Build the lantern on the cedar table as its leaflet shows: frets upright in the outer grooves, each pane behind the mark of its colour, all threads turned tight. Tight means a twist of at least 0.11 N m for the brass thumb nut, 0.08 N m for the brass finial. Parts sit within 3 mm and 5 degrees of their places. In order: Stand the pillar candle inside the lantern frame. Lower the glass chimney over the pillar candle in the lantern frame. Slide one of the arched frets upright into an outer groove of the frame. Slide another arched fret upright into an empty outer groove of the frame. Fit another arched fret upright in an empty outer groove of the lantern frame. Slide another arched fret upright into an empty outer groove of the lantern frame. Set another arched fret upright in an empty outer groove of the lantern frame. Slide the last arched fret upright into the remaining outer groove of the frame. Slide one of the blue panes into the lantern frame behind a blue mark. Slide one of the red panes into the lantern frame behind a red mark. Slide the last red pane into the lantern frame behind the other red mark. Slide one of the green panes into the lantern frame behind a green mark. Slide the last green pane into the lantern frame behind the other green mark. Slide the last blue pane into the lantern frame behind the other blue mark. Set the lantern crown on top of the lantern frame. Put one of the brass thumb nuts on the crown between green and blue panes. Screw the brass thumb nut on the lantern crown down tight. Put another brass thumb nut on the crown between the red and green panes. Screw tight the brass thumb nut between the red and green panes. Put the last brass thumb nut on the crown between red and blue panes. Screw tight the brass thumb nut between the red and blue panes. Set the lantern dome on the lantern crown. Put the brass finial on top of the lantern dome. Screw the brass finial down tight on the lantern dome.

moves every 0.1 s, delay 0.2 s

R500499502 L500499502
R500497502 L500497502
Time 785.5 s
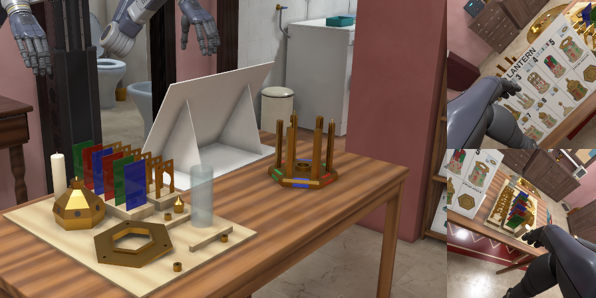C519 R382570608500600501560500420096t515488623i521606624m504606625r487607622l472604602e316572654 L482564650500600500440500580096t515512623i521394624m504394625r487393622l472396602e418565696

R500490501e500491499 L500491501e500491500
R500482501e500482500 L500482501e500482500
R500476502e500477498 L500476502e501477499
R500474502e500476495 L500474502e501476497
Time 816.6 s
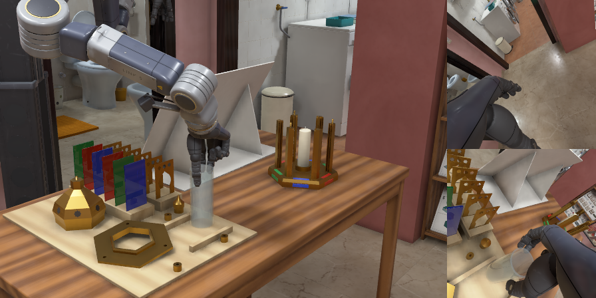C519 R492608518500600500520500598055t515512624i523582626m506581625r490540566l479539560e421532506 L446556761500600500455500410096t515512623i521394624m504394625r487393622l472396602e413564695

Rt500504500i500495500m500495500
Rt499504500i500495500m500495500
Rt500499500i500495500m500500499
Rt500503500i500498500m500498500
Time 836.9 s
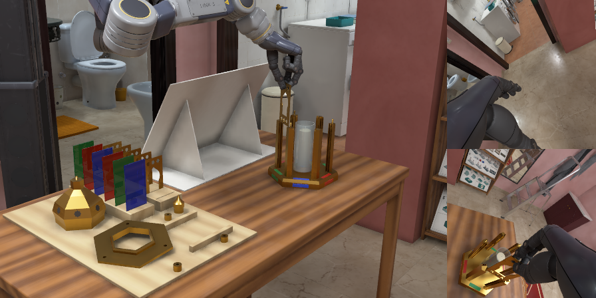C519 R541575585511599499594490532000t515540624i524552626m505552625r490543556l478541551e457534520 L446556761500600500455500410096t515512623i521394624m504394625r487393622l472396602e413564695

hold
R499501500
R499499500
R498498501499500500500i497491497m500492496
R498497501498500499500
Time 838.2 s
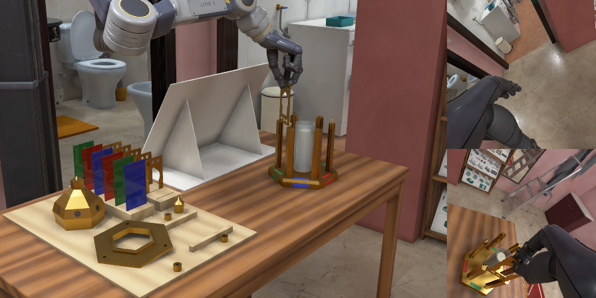C519 R541575585510600500594491533000t515540625i524551626m506552625r490543556l478541551e457533520 L446556761500600500455500410096t515512623i521394624m504394625r487393622l472396602e413564695

hold
hold
R499500500
R499503500t502520492
R499504500
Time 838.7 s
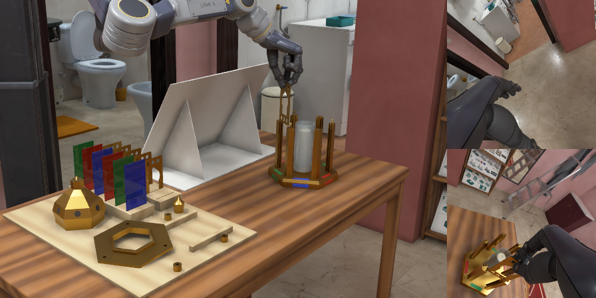C519 R541575585510600501594491533000t515540625i524551626m506552625r490543556l478541551e457533520 L446557761500600500455500410096t515512623i521394624m504394625r487393622l472396602e413564695

R498503499
hold
hold
R499499500
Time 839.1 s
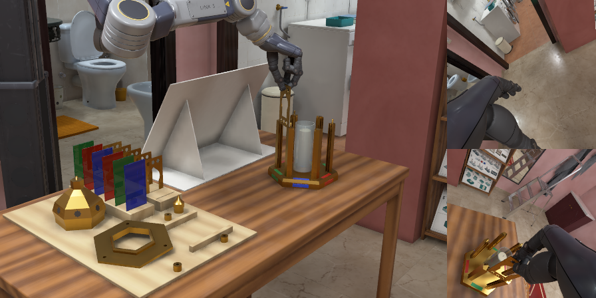C519 R541576585510600501594491533000t515540625i524551626m506552625r490543556l478541551e456534520 L446557761500600500455500410096t515512623i521394624m504394625r487393622l472396602e413564695

R499501500
R499513500
R499527500500501499500
R498538500500501496500e487518508
R497545499502500494500e480523509
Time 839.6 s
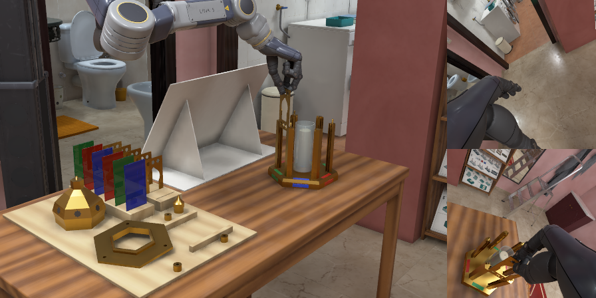C519 R541582585510599501594490532000t515540625i524551626m506552625r490543556l478541551e455537521 L446557761500600500455500410096t515512623i521394624m504394625r487393622l472396602e413564695

R497547499503500493500e476526512
R497544499502500492500e477525515
R497533500501500494500
R498521500501500497500
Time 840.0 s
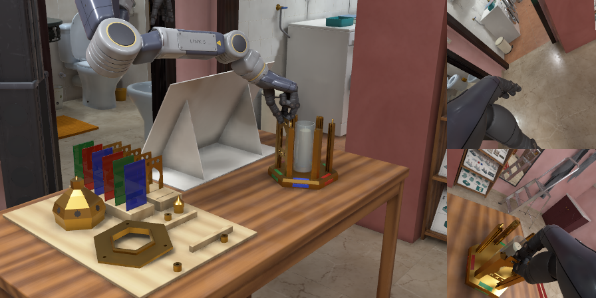C519 R541602585520598503593480532000t515540625i524551626m506552625r490543556l478541551e445547526 L446556761500600500455500410096t515512623i521394624m504394625r487393622l472396602e413564695

R499510500
hold
R499500499
hold
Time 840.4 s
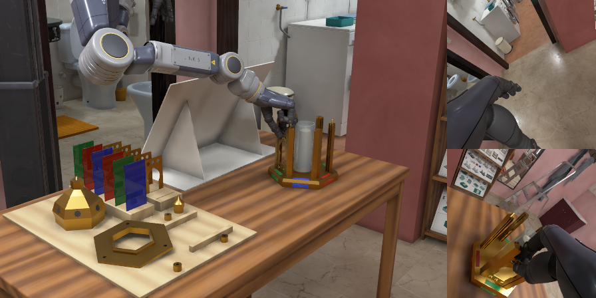C519 R541608585522597504592478532000t515540624i524551626m506552625r490543556l478541551e443550529 L446557761500600500455500410096t515512623i521394624m504394625r487393622l472396602e413564694

Rt502515495i499493498m500494497
Rt501505498i500498499m500498499
Rt500499500i500501500m500501500
Rt500498500i500502500m500502500
Rt500497500i500505501m500504500
Rt500497500i500508501m500505500
Rt500493499i499509498m500507500r500500503l500500503
Rt500496499i501514499r500499504l500499503
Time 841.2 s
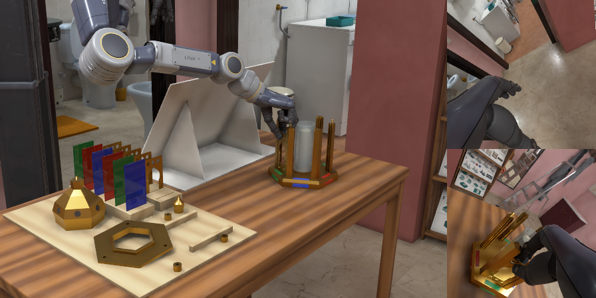C519 R541608585522597504592478531002t515537625i524553626m506555625r490543556l478541551e443550529 L446557761500600500455500410096t515512623i521394624m504394625r487393622l472396602e413564694

Rt500498500i500507498r500498507l501498507
Ri501503500r500499504l500499505
Ri500498500r500501504l500500504
R498499500i500498500r500500502l500500502
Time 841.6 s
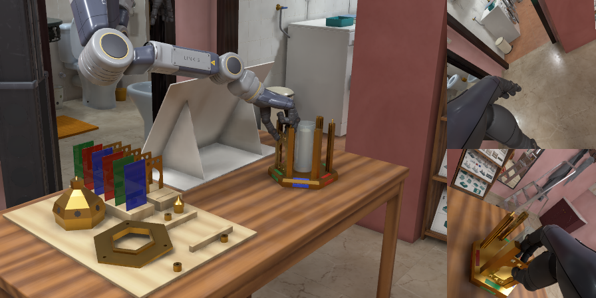C519 R541608585522597504592478531015t515532624i524564625m506561625r490541561l479540556e443550529 L446557761500600500455500410096t515512623i521394624m504394625r487393622l472396602e413564694

R498496499r500500502
R497485499i500499500
R498471499r500499501
R498454499r500499501e507486485
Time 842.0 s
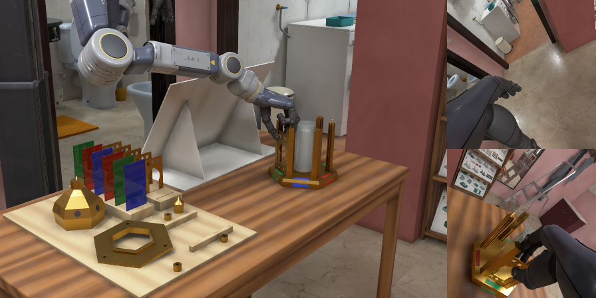C519 R540607585522597504592478532013t515533625i524562625m506561625r490541564l478539559e443550528 L446557761500600500455500410096t515512623i521394624m504394625r487393622l472396602e413564694

R497443499500499500500r500499501e511478480
R489441497500492500500
R479446494499483501500
R468460491499476502500
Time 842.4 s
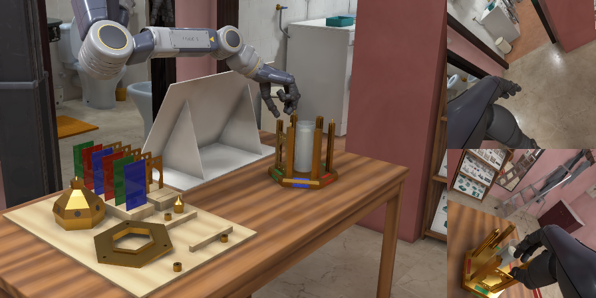C519 R539586585523597505591477533013t515533625i524561625m506561625r490540565l478539559e445541519 L446556761500600500455500410096t515512623i521394624m504394625r487393622l472396602e413564694

R462473490499471502500e488452464
R461481489499470502500e483464474
R462484490499470502500e482475482
R462485491499469502500e484485489
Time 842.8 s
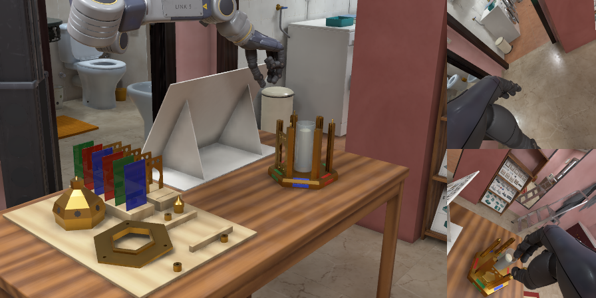C519 R525570582518598510574480565013t515533625i524561625m506561625r490540566l478539559e440522504 L446557761500600500455500410096t515512623i521394624m504394625r487393622l472396602e413564695

R462484491499468502500
R462484491499468501500
R461484490499468501500
R461484490499468502500
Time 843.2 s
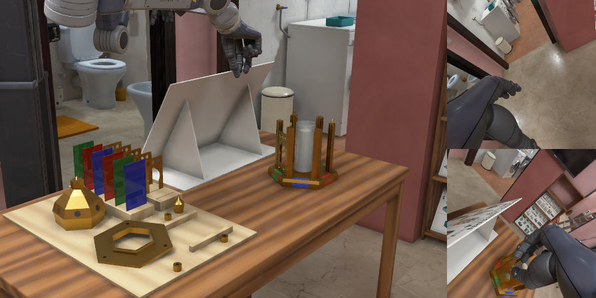C519 R509564578510599514537483591013t515533625i524561625m506561625r490540566l478539559e434518500 L446556761500600500455500410096t515512623i521394624m504394625r487393622l472396602e413564695

R461484490499468503500e503489497
R459486489499469502500e501487496
R457488488498469502500e500488496
R452491486498469502500e495490496
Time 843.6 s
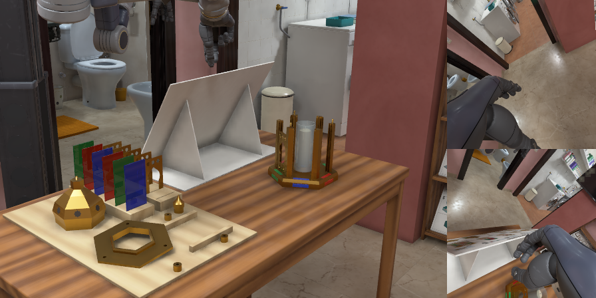C519 R491557574501599515492485599013t515533625i524561625m506561625r490540566l478539559e432514499 L446556761500600500455500410096t515512623i521394624m504394625r487393622l472396602e413564694

R447494483499469501500e488486494
R443500480499472501500e479487494
R442508478498475501500e471492495
R448522480499479500500e469501499
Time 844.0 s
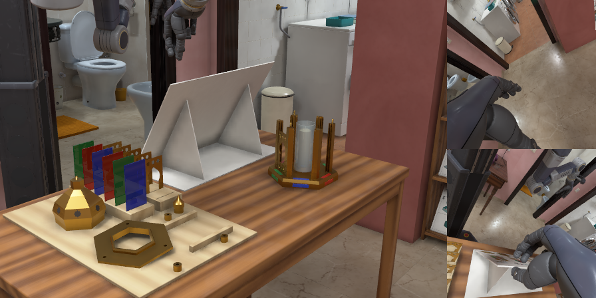C519 R470554567495599511449487585013t515533625i524561625m506561625r490540566l478539559e426508496 L446557761500600500455500410096t515512623i521394624m504394625r487393622l472396602e413564695

R458538484499483500500e473510502
R475552490499490501500e485519505
R490560495500496501500e495524507
R498564499e501527509
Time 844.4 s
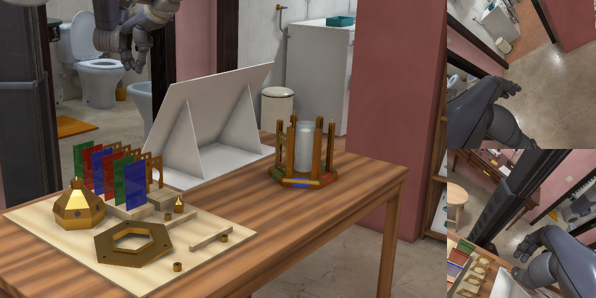C519 R449566559492599508427489567013t515533625i524561625m506561625r490540566l478539559e415512497 L446556761500600500455500410096t515512623i521394624m504394625r487393622l472396602e413564695

R499564500e504527510
R499562500e506526511
R499558500e507524511
R499545500e506519510
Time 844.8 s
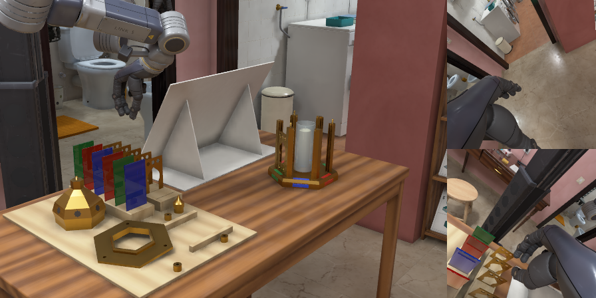C519 R448594558491599508426488566013t515533625i524561625m506561625r490540566l478539559e416524501 L447557761500600500455500410096t515512623i521394624m504394625r487393622l472396602e413564695

R499530500
R499514500
R499504500
hold
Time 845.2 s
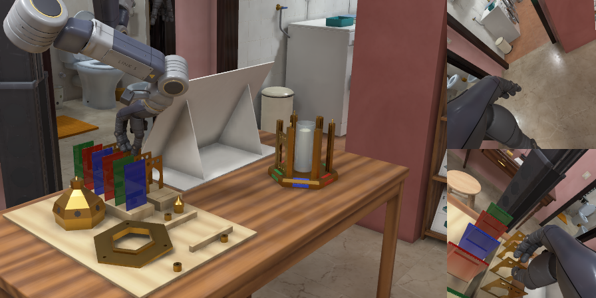C519 R448611558491599508426488566013t515533625i524561625m506561625r490540566l478539559e418530504 L446556761500600500455500410096t515512623i521394624m504394625r487393622l472396602e413564694

hold
Rt500506500i500495500m500496500
hold
Rt500506500i500495500m500496500
Rt500506500i500495500m500495500
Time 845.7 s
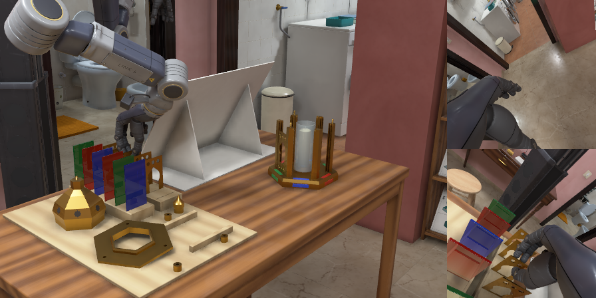C519 R448612558491599508426488566009t515535625i524559626m506559625r490540566l478539559e418530504 L446557761500600500455500410096t515512623i521394624m504394625r487393622l472396602e413564694

Rt500505500i500495500
Ri500495500m500495500
R499496500t500504498i499498499m500499499
R499488500t501511496i498495498m500497498r500500499l501500499
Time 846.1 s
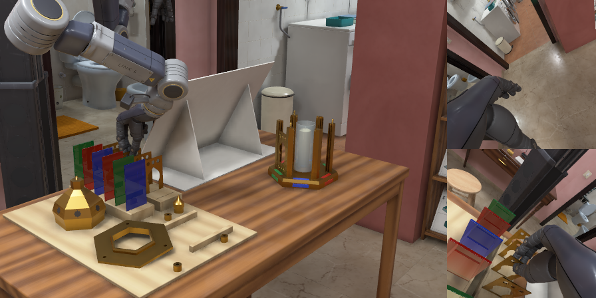C519 R448611558491599508426488566000t515540625i524554626m506554625r490540566l478539559e418530504 L446556761500600500455500410096t515512623i521394624m504394625r487393622l472396602e413564694

R499473500t502518492i498493496m499495496r500500497l501500497
R499455500t502519492i498492496m499493496
R499443500t502518493i498491496r500500497
R499437500t502517494m500492497r500500497l500500498e495473488
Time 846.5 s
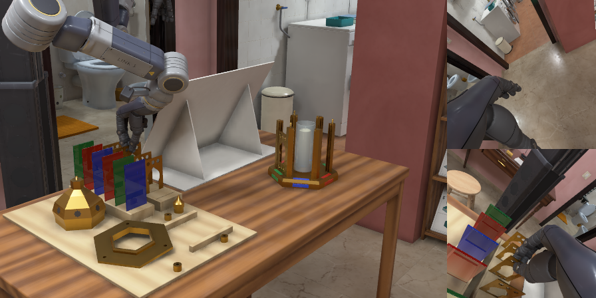C519 R448603558491599508426488566000t515542624i524553625m506554625r490540564l479539557e416525502 L447556761500600500455500410096t515512623i521394624m504394625r487393622l472396602e413564694

R499435500l500500498e498472489
R499436500r500500497l500501498e499471490
R499444500e504463490
R499457501m499492495r500501497l500501498e506465492
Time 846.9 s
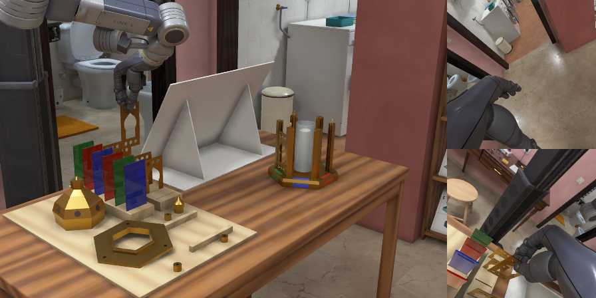C519 R448576558492599507426489566000t515542624i524553625m506554625r490540561l479540555e414513497 L446557761500600500455500410096t515512623i521394624m504394625r487393622l472396602e413564695

R499473501
R499488501
R499497500500500500500m499492496r499501499l500501498
hold
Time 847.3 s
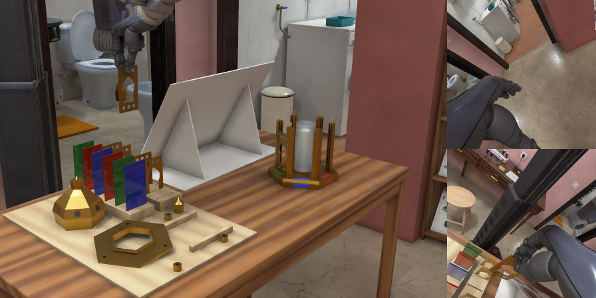C519 R448560558491599507426489566000t515542624i524553625m506554625r491541558l478541553e415503495 L446556761500600500455500410096t515512623i521394624m504394625r487393622l472396602e413564694

hold
R499501500r500501499 L499501500
R499505500e501505500 L499505500e500506500
R499511500e500511500 L499511500e500512501
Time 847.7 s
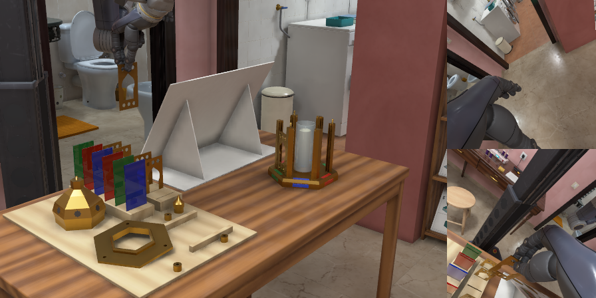C519 R448560558491599507426489566000t515542624i524554625m506554625r490542557l478542551e415504495 L446557761500600500455500410096t515512623i521394624m504394625r487393622l472396602e413564694

R499517500e500517500 L499517500e500518501
R499522500e500521500 L498522500e500521498
R499526500e500524500 L498527500e499523495
R499524500e500523500 L499524500e500522498
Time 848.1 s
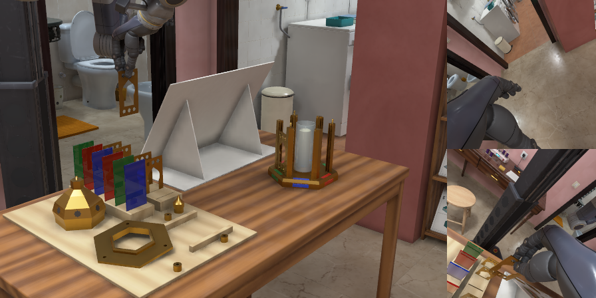C519 R448566558491599507426489566000t515542624i524554625m506554625r490542556l478542551e415510495 L446563761500600500455500411096t515512623i521394624m504394625r487393622l472396602e413571694

R499522500e500522500 L499522500e500521500
R498520500e500522500 L499520500e500521500
R498520501e500521500 L499521500e500521500
R499520501e500521500 L499520500e500521500
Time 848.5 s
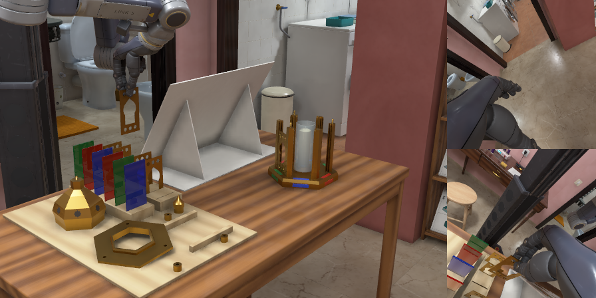C519 R448576558491599507426489566000t515542624i524553625m506554625r490542556l478542551e415520495 L446573761500600500455500410096t515512623i521394624m504394625r487393622l472396602e412581693

R499520500e500521500 L499520500e500520500
R499520500e500520500 L498520500e500520500
R499519500e500519500 L498520500e500520501
R499519500e500520500 L499519500e500520501
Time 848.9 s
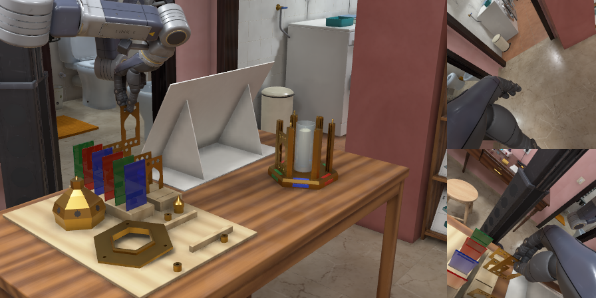C519 R448585558491599507426489566000t515542624i524553625m506554625r490542556l478542551e415530495 L446582761500600500455500410096t515512623i521394624m504394625r487393622l472396602e412590693

R499520500e500520500 L499520501e500520500
R499519500e500520500 L499519500e500520501
R499518500e500519500 L499518500e501520502
R498514500e500517499 L499515500e501519505
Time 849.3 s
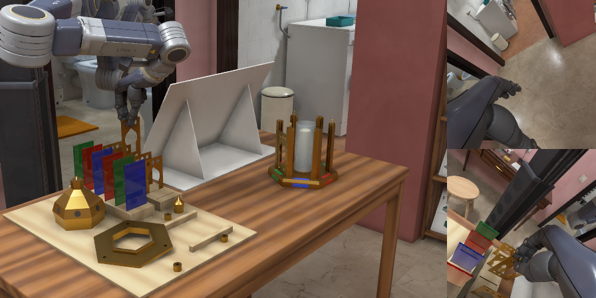C519 R448594558491599507426489566000t515542624i524553625m506554625r490542556l478542551e416538495 L446591761500600500455500410096t515512623i521394624m504394625r487393622l472396602e412599693

R499509500e500512499 L499509500e501514505
R499503500
hold
hold
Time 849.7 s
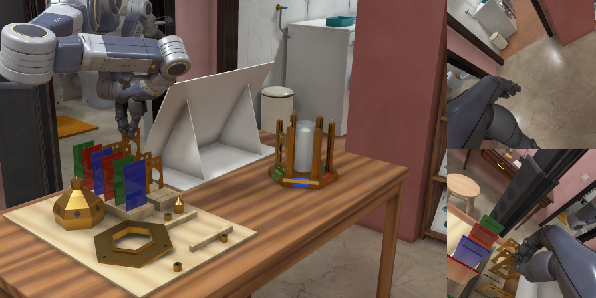C519 R448600558491599507426489566000t515542624i524553625m506554625r490542556l478542551e415543495 L446596761500600500455500410096t515512623i521394624m504394625r487393622l472396602e413604695

hold
L499501500
R499496500
R499484500
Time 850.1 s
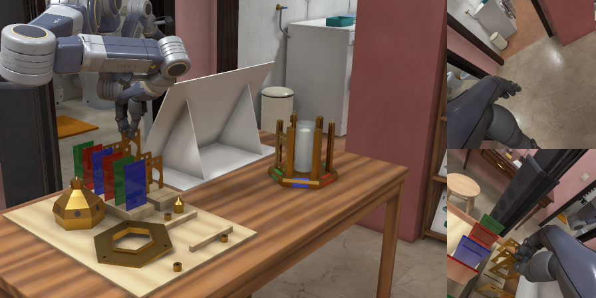C519 R448600558491599507426489566000t515542624i524553625m506554625r490542556l478542551e415543495 L446596761500600500455500410096t515512623i521394624m504394625r487393622l472396602e413604695

R499469500
R499453500e502474498
R499442500e502468498
R499437501e501466500 Le499499497
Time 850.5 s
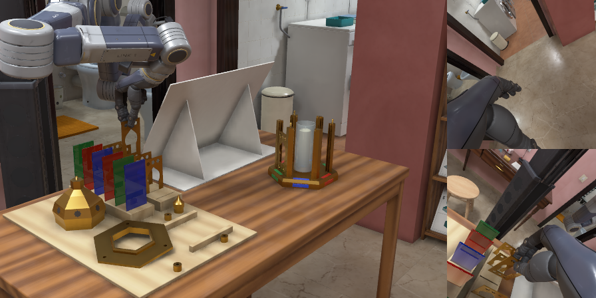C519 R448587558492599507426489566000t515542624i524554625m506554625r490542556l478542551e415537494 L446597761500600500455500410096t515512623i521394624m504394625r487393622l472396602e413604695

R501437501e504465501
R508439501500502501500e509465503
R520446503500505501500e517466505
R538463506501509500500
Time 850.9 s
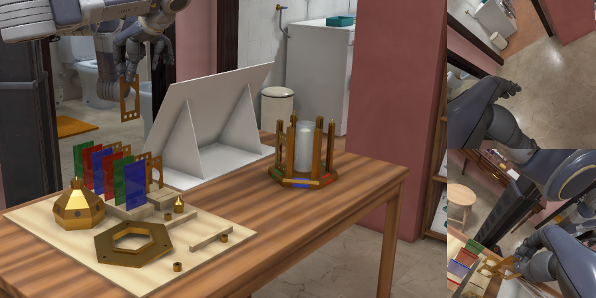C519 R450560558492599507427489567000t515542624i524554625m506554625r490542556l478542551e417522495 L446597761500600500455500410096t515512623i521394624m504394625r487393622l472396602e413604695

R554480507501512500500e542497504
R561492508500514500500
R563498508500515499500
R563500509500515499500e544510511
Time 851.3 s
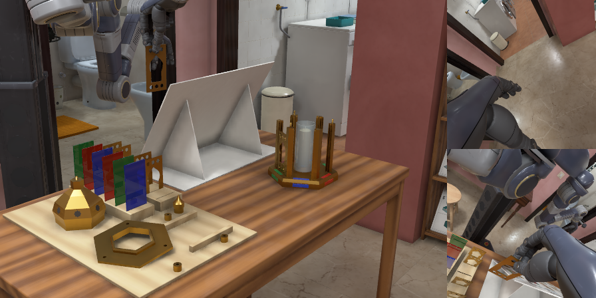C519 R471549561493599509438489578000t515542624i524553625m506554625r490542556l478542551e433517497 L446597761500600500455500410096t515512623i521394624m504394625r487393622l472396602e413604695

R562500509500515499500
R562500509500515499500
R562500509499516498500e539507519
R563501509499518498500e535506520
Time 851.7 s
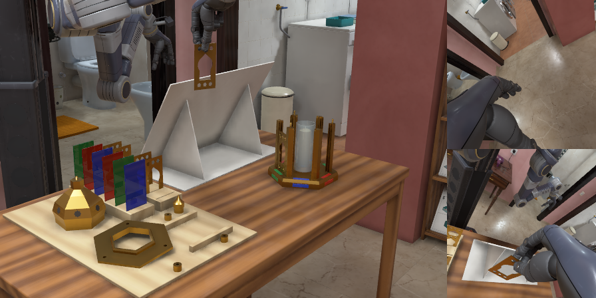C519 R498549565495599511457488589000t515542624i524553625m506554625r490542556l478542551e452520503 L446597761500600500455500410096t515512623i521394624m504394625r487393622l472396602e413604695

R562502510500520498500e532502521
R562503510500522499500e528498522
R561505511499524499500e526497523
R560510511499525498500e525499523
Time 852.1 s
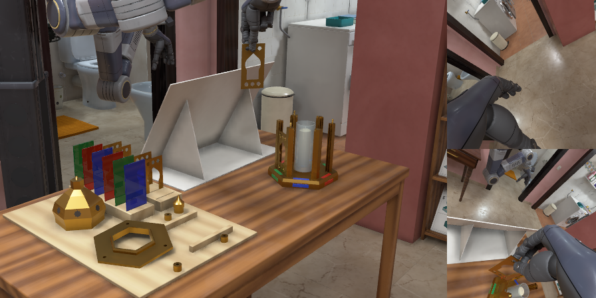C519 R526550569498599511484489598000t515542624i524553625m506554625r490542556l478542551e466521512 L446597761500600500455500410096t515512623i521394624m504394625r487393622l472396602e413604694

R555519510499523498500e521504521
R541535507499517498500e515514514
R525545504499511498500e508520506
R511541501e501520500
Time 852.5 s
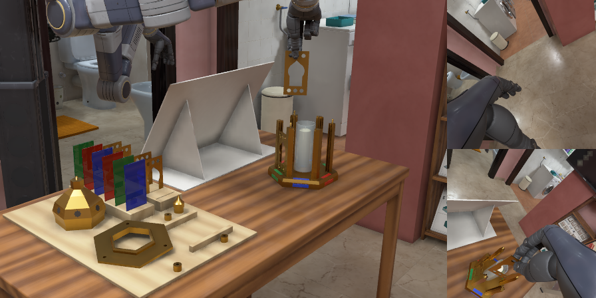C519 R549558574502599510515490598000t515542624i524553625m506554625r490542556l478542551e475523521 L446597761500600500455500410096t515512623i521394624m504394625r487393622l472396602e413604695

R502529499500502499500e499516498
R499514499
hold
hold
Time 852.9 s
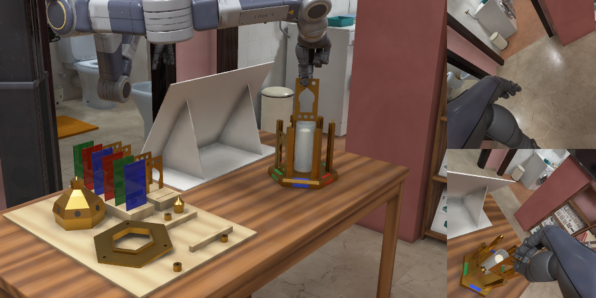C519 R552571574503599510520490597000t515542624i524553625m506554625r490542556l478542551e475530520 L446597761500600500455500410096t515512623i521394624m504394625r487393622l472396602e413604694

hold
R498505499499501500500
R497510499499502500500
R498508499500502501500
R499502499
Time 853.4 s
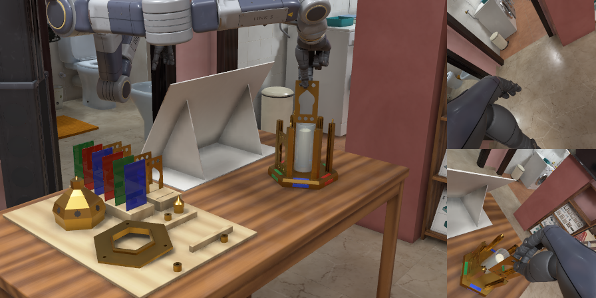C519 R552573574504600508521491597000t515542624i524553625m506554625r490542556l478542551e475531520 L446597761500600500455500410096t515512623i521394624m504394625r487393622l472396602e413604694

hold
hold
hold
hold
R499502500
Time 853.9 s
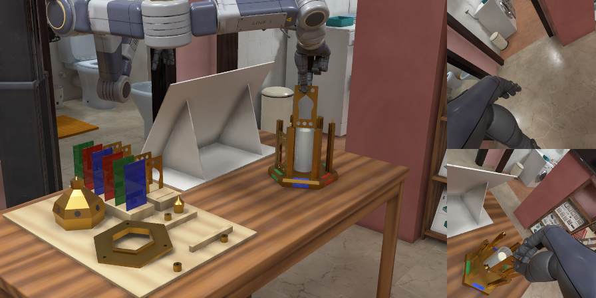C519 R552575574503600509522491597000t515542624i524553625m506554625r490542556l478542551e475531520 L446597761500600500455500410096t515512623i521394624m504394625r487393622l472396602e413604694

R499504500
R499503500
hold
hold
R498513500
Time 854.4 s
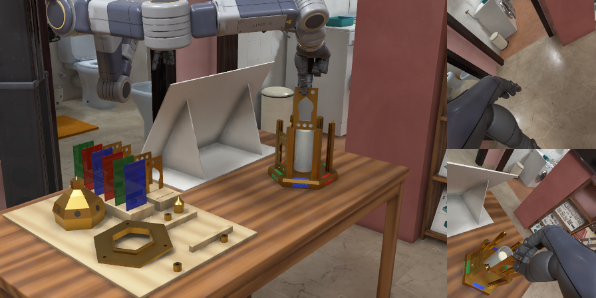C519 R552576574503600509522491597000t515542624i524553625m506554625r490542556l478542551e475532520 L446597761500600500455500410096t515512623i521394624m504394625r487393622l472396602e413604694

R498528500e499514500
R499540499503500499500e499523500
R499545498506500498500e497531500
R499547498508500498500e495535502
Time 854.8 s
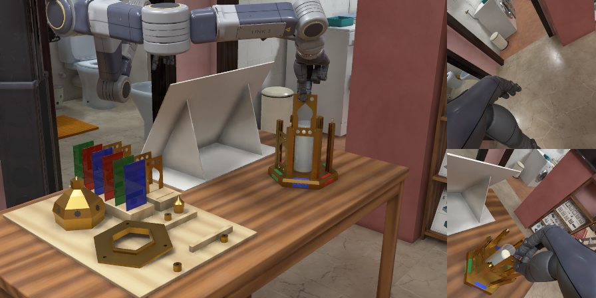C519 R551584574503600509522490597000t515542624i524553625m506554625r490542556l478542551e474538520 L446597761500600500455500410096t515512623i521394624m504394625r487393622l472396602e413604695

R499544498508500498500e496533505
R498533499505500498500
R498520500502500499500
R499509500
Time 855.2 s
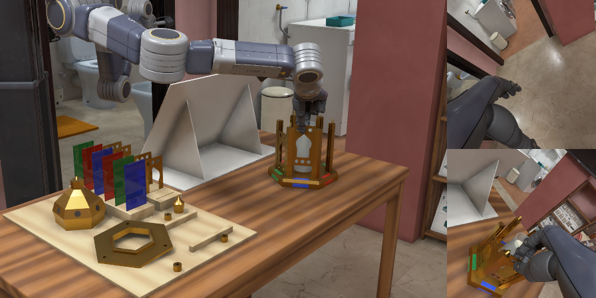C519 R552604574505598520522479595000t515542624i524554625m506554625r490542556l478542551e472551521 L446597761500600500455500410096t515512623i521394624m504394625r487393622l472396602e413604694

hold
hold
hold
Rt501508497i499495498m500496498
